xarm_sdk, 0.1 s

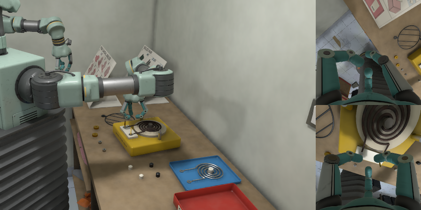R 490 -237 125, -1 1 -100, -67 -74 0, 30, tips 0 -23 133, 20 11 132, -19 11 132. L 536 216 239, 26 0 -97, 68 -71 18, 10, tips 0 -1 147, 16 -9 108, -17 -9 108. Base. Camera -585 -945 756, 81 44 -40, 50 -86 8
right.set_servo_cartesian([490.1, -236.9, 125.1, -180.0, 0.5, -42.2])
right.set_gripper_position(177)
right.move_thumb(0.0, -23.0, 132.8)
right.move_index(19.8, 11.1, 132.1)
right.move_middle(-19.5, 11.5, 132.4)
left.set_servo_cartesian([536.0, 216.1, 238.6, 169.3, -10.3, 46.1])
left.set_gripper_position(58)
left.move_thumb(0.0, -0.5, 146.7)
left.move_index(16.3, -9.5, 108.5)
left.move_middle(-16.8, -9.4, 107.9)
base.move(0.0, 0.0, 0.0)

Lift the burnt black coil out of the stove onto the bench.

right.set_servo_cartesian([534.4, -277.6, 126.7, -179.9, 0.1, -56.2])
right.set_gripper_position(175)
right.move_thumb(0.0, -22.5, 132.9)
right.move_index(20.0, 11.1, 132.1)
right.move_middle(-20.0, 11.0, 131.6)
left.set_servo_cartesian([535.9, 216.3, 238.6, 169.3, -10.3, 46.1])
left.move_thumb(0.0, -0.6, 146.5)
left.move_index(16.2, -9.5, 108.8)
left.move_middle(-16.9, -9.4, 107.8)
